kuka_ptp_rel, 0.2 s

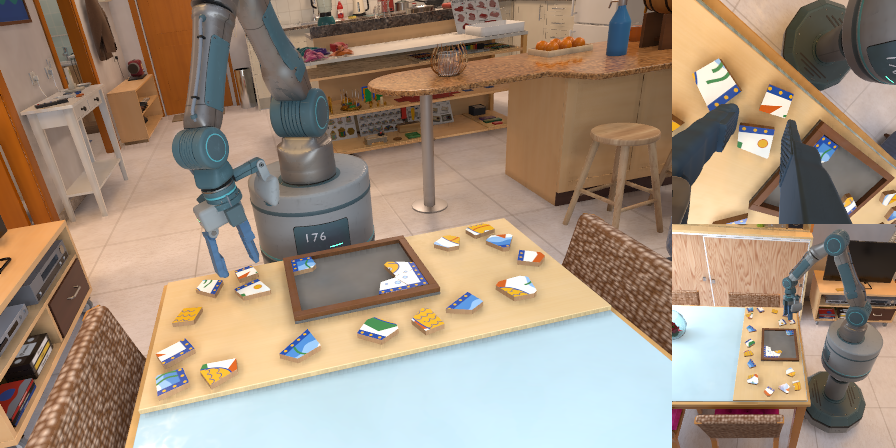R joints 30 26 122 11 41 -60, 399 -179 815, -7 18 -98, -36 91 19, 55. Torso joints 81. Base. Camera 1309 -118 1295, -89 12 -43, 19 98 -11

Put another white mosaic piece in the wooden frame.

PTP_REL {A1 4.20, A2 1.04, A3 -1.27, A4 3.37, A5 -1.72, A6 12.42}
